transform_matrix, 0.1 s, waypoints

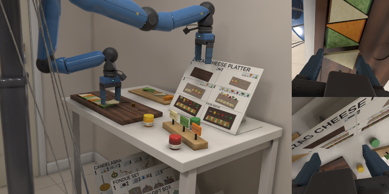R 716 -44 272, 0 0 -100, 0 -100 0, 94. L 311 109 56, 1 0 -100, 94 34 1, 72. Base. Camera -23 -1486 520, 30 92 -26, 95 -30 2
right matrix: 1.000 0.000 0.000 0.716 0.000 -1.000 0.000 -0.044 0.000 0.000 -1.000 0.272; gripper: 0.094
left matrix: -0.339 0.941 0.006 0.311 0.941 0.339 0.003 0.109 0.001 0.007 -1.000 0.056; gripper: 0.072
base: 0.000 0.000 0.000

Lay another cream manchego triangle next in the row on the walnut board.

right matrix: 1.000 0.000 0.001 0.716 0.000 -1.000 0.000 -0.044 0.001 0.000 -1.000 0.271
left matrix: -0.339 0.941 0.002 0.309 0.941 0.339 -0.001 0.107 -0.002 0.001 -1.000 0.055; gripper: 0.070
base: 0.000 0.001 0.000
